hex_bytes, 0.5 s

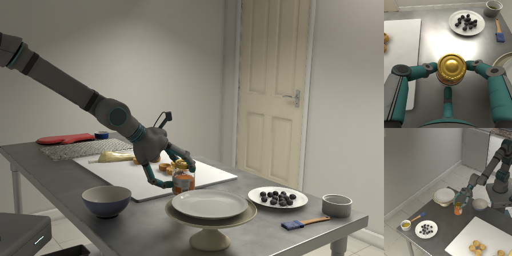R -35 368 1209, 64 66 40, 17 38 -91, 71, tips 0 -34 177, 38 29 182, -46 26 179. Camera 507, 0 19 98, 100 -1 0

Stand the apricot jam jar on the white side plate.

9467716BA7E481C7FFB2F800800800800800800800800800
